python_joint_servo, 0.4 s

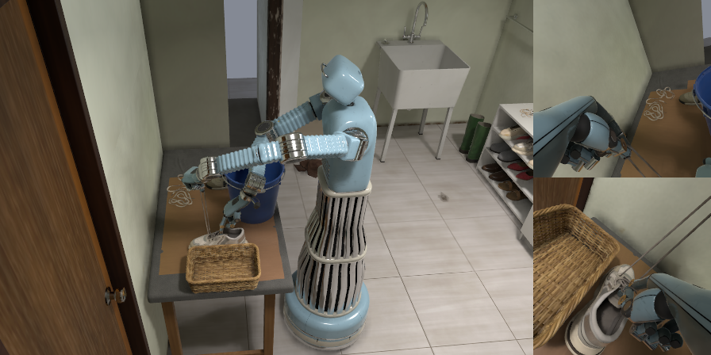R joints 69 9 -77 75 41 -81 86, 489 133 123, -38 0 -93, 92 -6 -38, 0, tips 34 119 86, 32 167 127, 6 63 69, -9 58 63, -21 58 57. L joints 107 55 -126 66 -6 44 127, 627 152 356, -25 -4 -97, -66 73 14, 0, tips 16 -84 125, 19 -93 128, 6 -70 80, -10 -65 57, -22 -62 51. Torso joints 492. Camera 526 1556 1477, -9 -79 -61, -99 10 1
right.servo_j([1.206, 0.152, -1.347, 1.310, 0.712, -1.408, 1.507])
right.gripper.move(0.000)
right.move_thumb(0.034, 0.119, 0.086)
right.move_index(0.032, 0.167, 0.127)
right.move_middle(0.006, 0.063, 0.069)
right.move_ring(-0.009, 0.058, 0.063)
right.move_little(-0.021, 0.058, 0.057)
left.servo_j([1.874, 0.963, -2.204, 1.145, -0.112, 0.766, 2.210])
left.gripper.move(0.000)
left.move_thumb(0.016, -0.084, 0.125)
left.move_index(0.019, -0.093, 0.128)
left.move_middle(0.006, -0.070, 0.080)
left.move_ring(-0.010, -0.065, 0.057)
left.move_little(-0.022, -0.062, 0.051)
torso.move(0.492)

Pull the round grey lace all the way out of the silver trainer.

right.servo_j([1.167, 0.127, -1.371, 1.256, 0.674, -1.359, 1.507])
right.move_thumb(0.035, 0.119, 0.087)
right.move_index(0.032, 0.167, 0.126)
right.move_middle(0.006, 0.063, 0.068)
left.move_thumb(0.019, -0.105, 0.115)
left.move_index(0.022, -0.071, 0.119)
left.move_middle(0.007, -0.070, 0.076)
left.move_little(-0.021, -0.062, 0.051)
